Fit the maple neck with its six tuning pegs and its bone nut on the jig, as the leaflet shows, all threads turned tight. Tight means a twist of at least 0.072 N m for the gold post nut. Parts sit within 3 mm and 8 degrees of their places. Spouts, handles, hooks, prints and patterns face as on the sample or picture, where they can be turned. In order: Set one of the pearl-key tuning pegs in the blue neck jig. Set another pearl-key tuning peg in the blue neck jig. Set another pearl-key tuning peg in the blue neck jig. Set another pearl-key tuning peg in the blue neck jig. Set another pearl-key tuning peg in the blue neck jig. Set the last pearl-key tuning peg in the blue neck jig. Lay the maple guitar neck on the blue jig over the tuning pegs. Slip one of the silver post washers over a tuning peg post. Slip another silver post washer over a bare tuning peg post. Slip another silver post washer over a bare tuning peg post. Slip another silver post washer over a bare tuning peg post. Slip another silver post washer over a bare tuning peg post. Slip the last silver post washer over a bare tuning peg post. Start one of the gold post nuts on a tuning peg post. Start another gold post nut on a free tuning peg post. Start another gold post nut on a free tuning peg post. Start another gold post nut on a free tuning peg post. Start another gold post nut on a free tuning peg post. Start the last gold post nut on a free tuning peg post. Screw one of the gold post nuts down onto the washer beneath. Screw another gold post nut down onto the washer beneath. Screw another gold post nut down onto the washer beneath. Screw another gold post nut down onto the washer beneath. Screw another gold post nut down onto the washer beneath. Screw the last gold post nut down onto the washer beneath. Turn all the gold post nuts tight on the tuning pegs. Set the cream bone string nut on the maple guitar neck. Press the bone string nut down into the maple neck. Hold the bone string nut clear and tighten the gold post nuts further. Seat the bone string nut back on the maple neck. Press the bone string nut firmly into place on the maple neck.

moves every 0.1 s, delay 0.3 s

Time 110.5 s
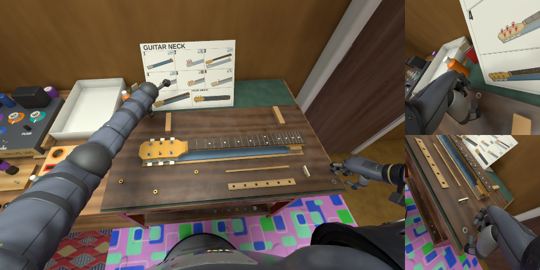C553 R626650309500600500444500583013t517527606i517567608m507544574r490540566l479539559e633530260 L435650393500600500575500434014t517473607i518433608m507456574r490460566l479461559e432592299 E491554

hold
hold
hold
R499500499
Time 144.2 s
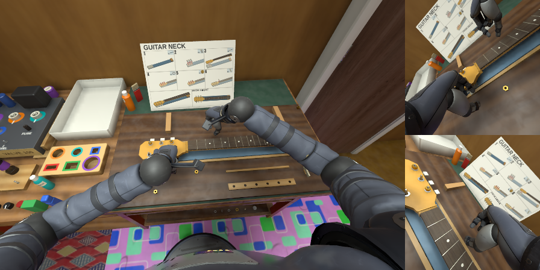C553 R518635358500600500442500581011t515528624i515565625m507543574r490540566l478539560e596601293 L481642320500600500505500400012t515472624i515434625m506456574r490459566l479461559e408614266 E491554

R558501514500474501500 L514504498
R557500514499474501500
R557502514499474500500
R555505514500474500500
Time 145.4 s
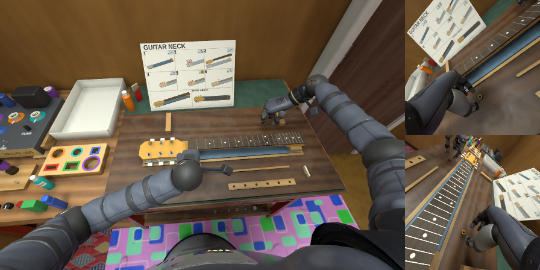C553 R574645371499600500400499510011t515528624i515565625m507543574r490540566l478539560e606587296 L493645319500600500505500400012t515472624i515434625m506456574r490459566l479461559e420618269 E491554

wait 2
R499504499 L501504501500501500500
R498508498500499500500 L501507501
R497512498 L502511502500501500500
R497514498 L502514502500502500500
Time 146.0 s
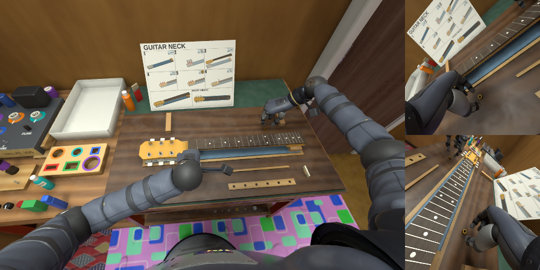C553 R574645371500600500400500510011t515528624i515565625m507543574r490540566l478539560e606587296 L494645319500600500505500400012t515472624i515434625m506456574r490459566l479461559e420618269 E491554

R498513498 L501512501
R499509499t500504500i500496500 L500509500t500496500i500504500
R500505500t500505500i501495500 L500506500t500495500i500505500
R500503500i501495500 Lt500495500i501505500
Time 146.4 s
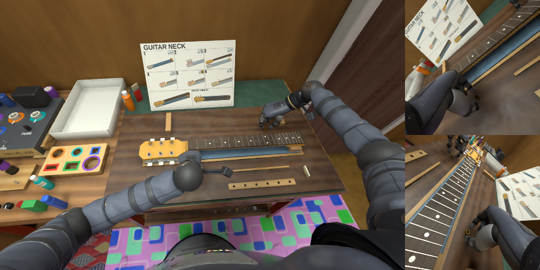C553 R572650371500600500400500509011t515528624i515565625m507543574r490540566l478539560e605589295 L494650320500600500502500400012t515472624i515434625m506456574r490459566l479461559e420618268 E491554

Rt500504500i501495500 Lt500496500i501506500
Rt500504500i500495500 Lt500496500i501506500
Rt500504500i500494500 Lt500496500i500506500
Rt500501500i500497499 Lt500497499i500504499
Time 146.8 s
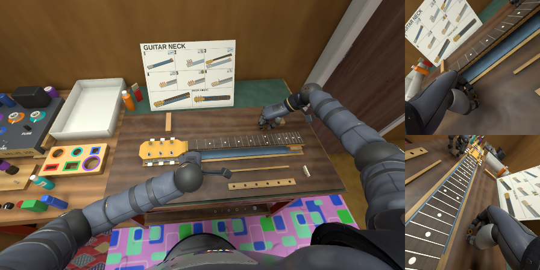C553 R572651371500600500400500509004t515533624i516560626m507543574r490540566l478539560e604590296 L494651320500600500503500400004t515466624i516440626m506456574r490459566l479461559e420618268 E491554

Rt500505498i501493497m500500499r500500499l500500499 Lt500493498i501508497m500500498r500500498l500500499
Rt501510497i502490496m500500497r500500497l501500497 Lt501489496i502511495m500500497r500500497l500500497
Rt501512496i502489496 Lt501488496m500500497l501500497
Rt501513496m500500497r500500497l501501497 Lt501487496i502512496m500500497r500500497
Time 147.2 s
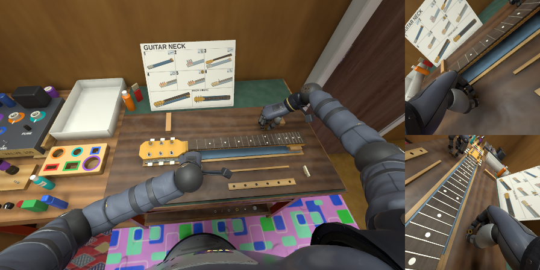C553 R572651371500600500400500509002t515534625i516558626m507543574r490540566l478539559e604590296 L494651320500600500503500400002t515466625i516442626m506456574r490459565l479461559e420618268 E491554

Rt501512496m500500497r500500497l501500498 Lm500500497r500500497l501499498
Rm500500497r500500497l500500498 Lm500500497l501499498
R499498500m500500497r500500497l500500498 L500499500m500500497r500500497l500500498
R499494500500499500500 L499494500m500500497l500500498
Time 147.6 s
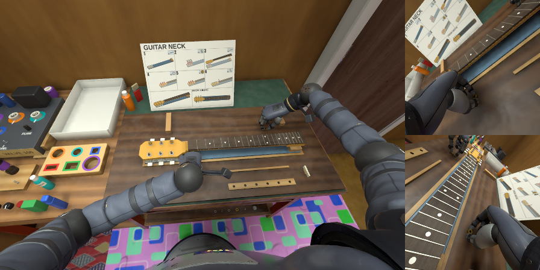C553 R572651371500600500400500509000t515535624i516557625m507544569r490540561l479540556e604590296 L494651320500600500503500400001t515465624i516442626m506456570r490460561l479460555e420618267 E491554

R497487498500498500500m500500497r500501497l500501498 L496487501500498500500
R492480494500496500500 L490480503500495500500m500500497r500499497l500499498
R485472489500492500500m500500497l500501498 L481473506500491500500
R477465484500488500500m500501498r499501498 L470467509500486500500e492492509
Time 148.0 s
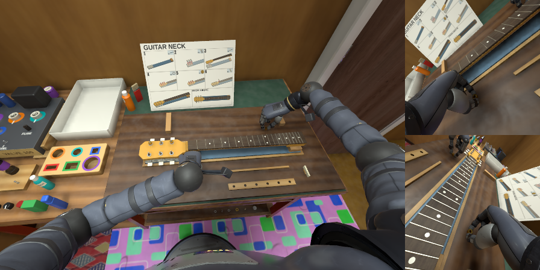C553 R571647370500600500400500507001t515535624i516557625m507544566r491541558l479540553e605589295 L493647320500600500505500400001t515465624i516442626m506456566r490460559l479460553e420618268 E491554

R468463478499484500500 L459469512500481500500t502488496m500499498r500499499l500499499e489491508
R461468473499481500500 L450477515500477501500e486493503
R456476469500478500500 L445487516500475501500e485495498
R452487466499476500500m500501499r500502499l500501499 L444495517500474500500m500500499r499499499e484496495
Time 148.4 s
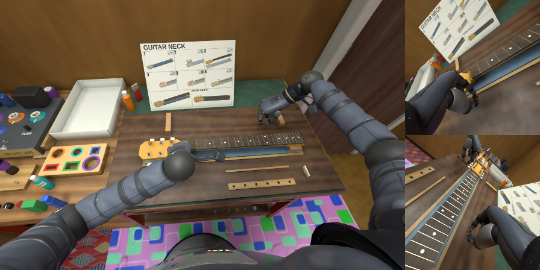C553 R562634364500600500400500491001t515535624i516557625m507544564r490542556l479541552e608586295 L481635324501600500523500403001t515465624i516442626m506455564r490459557l478459551e416615271 E491554

R451495466499475500500 L449501515499476500500e486497494
R452499467499475501500 L457504513500480501500e490497495
R457501470499478501500 L469506509500485501500e493498496
R464502474500482500500 L481507506500491500500
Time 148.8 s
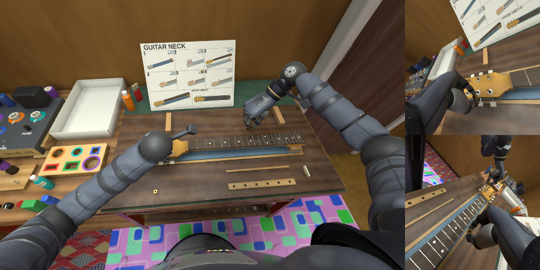C553 R542627350501600500410501457001t515535624i516557625m507545563r490543556l478542551e604587299 L459632331501600500557499418001t515465624i516442626m506455563r490458556l478458551e410613269 E491554

R473501481500486500500 L491506503500496500500
R483500488500491500500
R491501494500496501500
R497501497 L501501500500500501500
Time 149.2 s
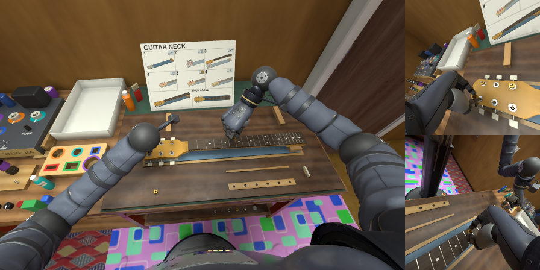C553 R527627339501600500425501434001t515535624i516557625m507546563r490543555l478542551e596590303 L449634334501600500569499427001t515465624i516442626m506455563r490458556l478458551e408613268 E491554

R500501499499500500500
hold
hold
hold
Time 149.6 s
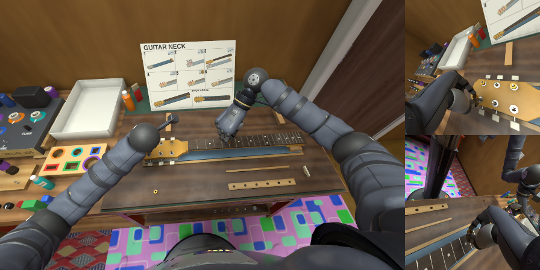C553 R524627338500600500428500431001t515535624i516557625m507546563r490543555l478542551e594590304 L449634334500600500569500428001t515465624i516442626m506455563r490458556l478458551e408613268 E491554

L500504499t502485495i503515494
L500507499t502484495i503516494r500499500
L500508499t502484494
L500508499
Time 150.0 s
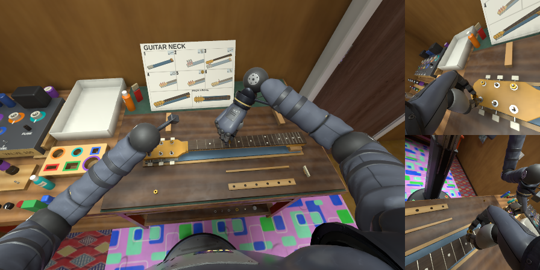C553 R524627338500600500428500431001t515535624i516557625m507546563r490543555l478542551e594590304 L449634334500600500569500428001t515465624i516442626m506455563r490458556l478458551e408613267 E491554

L499510499
L499511500
L500509500
L500506500500502500500
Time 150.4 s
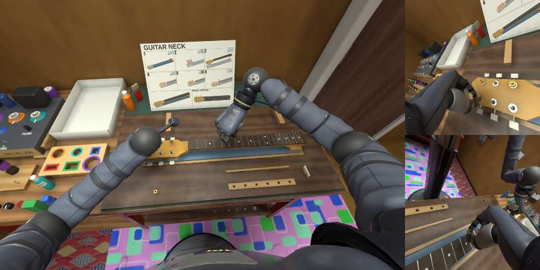C553 R524627338500600500428500431001t515535624i516557625m507546563r490543555l478542551e594590304 L449638334500600500569500428001t515464624i517443626m506455563r490457556l478458551e408614266 E491554

L500503500500510500500
L499503500500521499500
L499503500500535499500e464484487
L499503500500545500500
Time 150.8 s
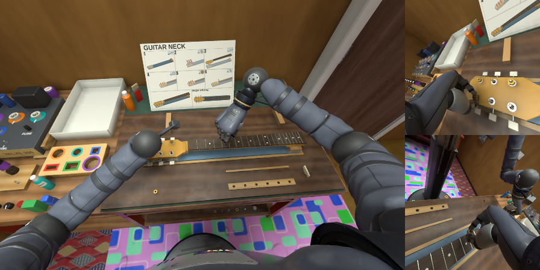C553 R524627338500600500428500431001t515535624i516557625m507546563r490543555l478542551e594590304 L449640334499600500565500424001t515464624i517443626m506455563r490457556l478458551e406614264 E491554

L500503500500550500500
L500503500499551499500
L501503500499552499500
L501503500500551499500
